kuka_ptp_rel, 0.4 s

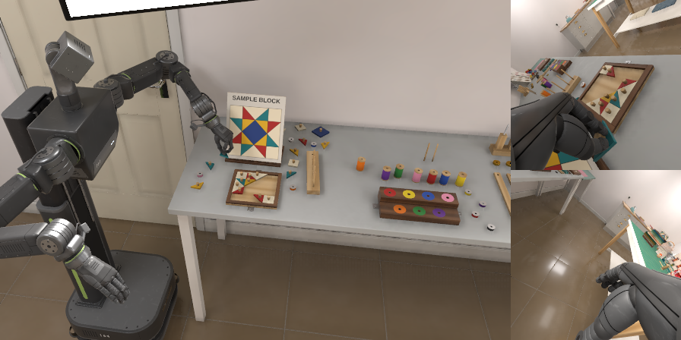R joints 102 114 -88 118 -99 68 -164, 357 -522 220, 0 0 -100, 98 -21 0, 81, tips 13 -10 103, 18 89 104, 3 90 105, -11 90 102, -24 88 86. L joints 89 69 -102 120 58 -50 44, 492 237 102, -1 0 -100, -94 33 1, 3, tips 13 -29 105, 20 -43 106, 5 -48 105, -8 -36 49, -18 -35 45. Torso joints 737. Base. Camera 845 -1132 1200, -12 75 -65, 99 15 -1

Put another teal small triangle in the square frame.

R: PTP_REL {A1 0.02, A2 0.12, A3 0.01, A4 0.07, A5 0.03, A6 -0.01, A7 -0.05}
L: PTP_REL {A1 -2.47, A2 -18.23, A3 2.57, A4 -19.06, A5 -0.30, A6 -1.55, A7 4.56}
L: GRIP(0.0)
